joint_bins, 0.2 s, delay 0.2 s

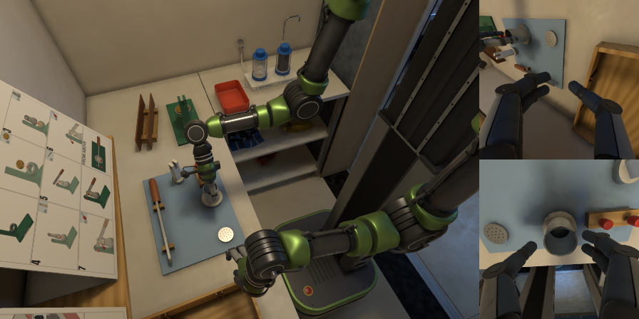R joints 7 5 82 39 -93 82, 488 -201 102, 0 -2 -100, 2 -100 2, 69, tips 0 -44 146, 12 43 146, -12 43 147. L joints -5 -2 105 -7 -92 -82, 498 121 198, 20 -56 -80, 6 83 -56, 28, tips 0 23 145, 12 -22 147, -12 -22 147. Torso joints 811. Base. Camera 553 363 993, -18 -58 -80, -94 33 -2

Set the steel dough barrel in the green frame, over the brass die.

128 128 128 128 128 128 141 128 128 128 128 128 128 128 128 128 128 128 128 128 128 128 58 128 128 128 128 128 128 128 128 128 128 128 128 128
